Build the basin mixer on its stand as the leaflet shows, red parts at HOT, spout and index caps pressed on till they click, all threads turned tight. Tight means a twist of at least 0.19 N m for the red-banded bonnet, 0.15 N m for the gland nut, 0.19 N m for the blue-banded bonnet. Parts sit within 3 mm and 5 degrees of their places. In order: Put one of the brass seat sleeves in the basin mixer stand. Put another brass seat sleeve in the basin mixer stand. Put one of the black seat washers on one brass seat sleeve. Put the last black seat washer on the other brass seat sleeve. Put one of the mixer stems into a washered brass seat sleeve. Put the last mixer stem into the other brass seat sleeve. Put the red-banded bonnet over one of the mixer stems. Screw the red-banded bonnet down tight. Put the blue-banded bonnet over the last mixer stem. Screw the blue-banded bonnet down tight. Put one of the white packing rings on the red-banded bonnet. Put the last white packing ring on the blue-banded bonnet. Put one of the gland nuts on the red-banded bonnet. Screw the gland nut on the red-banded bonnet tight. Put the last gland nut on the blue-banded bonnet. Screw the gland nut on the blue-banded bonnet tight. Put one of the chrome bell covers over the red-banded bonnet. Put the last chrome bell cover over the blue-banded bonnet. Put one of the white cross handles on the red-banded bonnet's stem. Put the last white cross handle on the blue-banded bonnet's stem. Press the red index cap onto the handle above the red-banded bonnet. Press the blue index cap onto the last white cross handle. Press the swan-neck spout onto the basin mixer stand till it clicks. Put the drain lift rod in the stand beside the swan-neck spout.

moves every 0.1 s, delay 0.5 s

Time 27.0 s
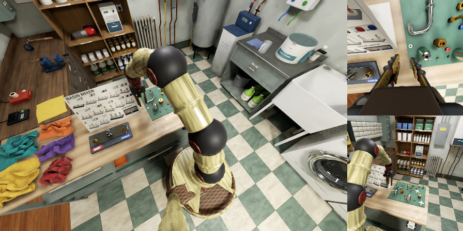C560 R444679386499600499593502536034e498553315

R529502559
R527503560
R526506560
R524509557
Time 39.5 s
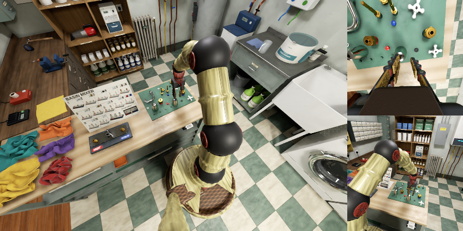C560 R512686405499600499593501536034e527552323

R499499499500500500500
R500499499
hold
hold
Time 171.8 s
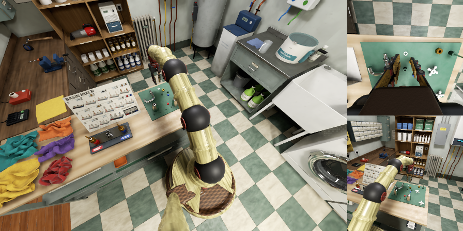C560 R465687447500600500586500552032e503588353

R503528499
R502534499
R502534498
R502527498
R502517498
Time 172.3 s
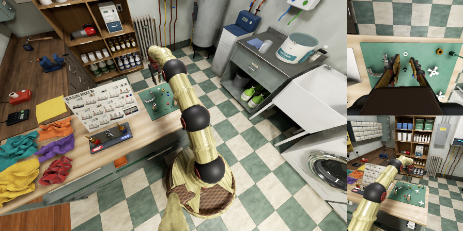C560 R465689448500600500586500552032e503588353

R502510498
R501503499
hold
hold
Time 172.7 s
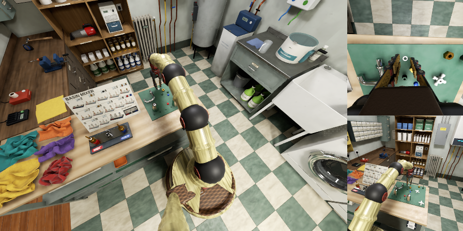C560 R465704447500600500586500552032e502595356

R501501499499500500490
R501501499499500500490
R501501499500500500490
hold
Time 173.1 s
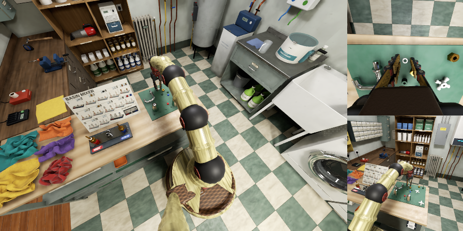C560 R465708448500600501586500552032e502598357

hold
R501501498500500500479
R502501498
hold
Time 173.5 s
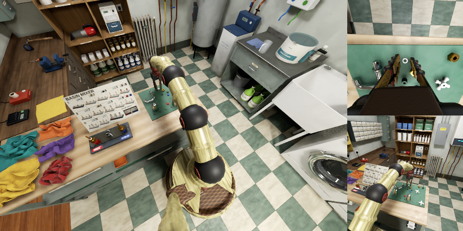C560 R465708448500600500586500552032e502598357

hold
hold
hold
hold
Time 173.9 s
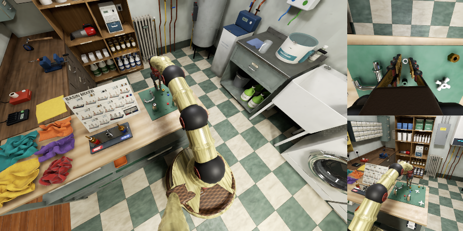C560 R465708448500600501586500552022e502598357

hold
hold
R501493488
R500485476
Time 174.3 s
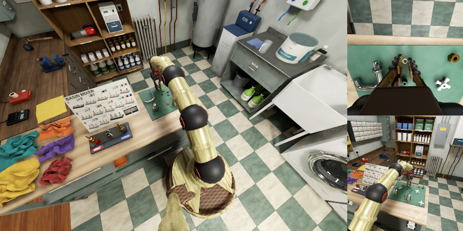C560 R465708448500600501586500552015e502598357

R496475461
R492470448
R487471441
R484473442
R480475444
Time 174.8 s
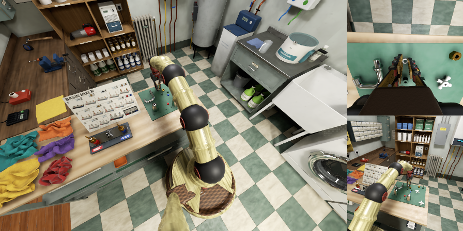C560 R465707444500600500586500552015e502596355

R477476445
R475476445
R472476446
R470477447
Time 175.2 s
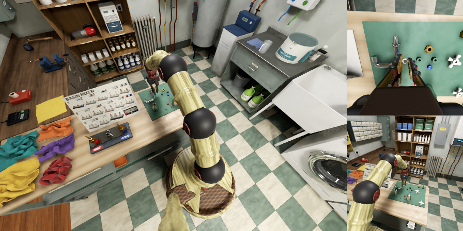C560 R460696423499600502586500552015e502576342

R468478448
R465479449
R464480450
R463481451
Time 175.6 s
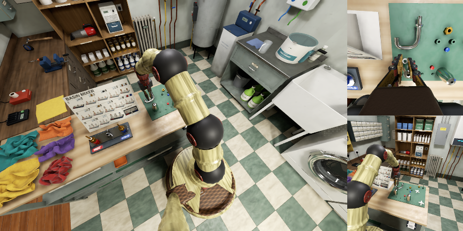C560 R450686399500600501586500552015e500561326

R461482451
R461484450
R460485451
R463488453
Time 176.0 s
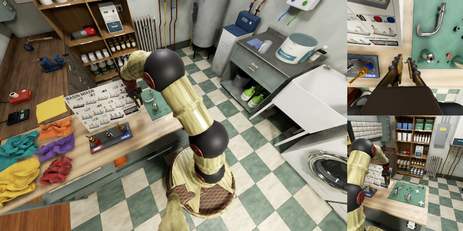C560 R435678377500600501586500552015e496553312

R467491456
R477494466
R487496479
R495497490
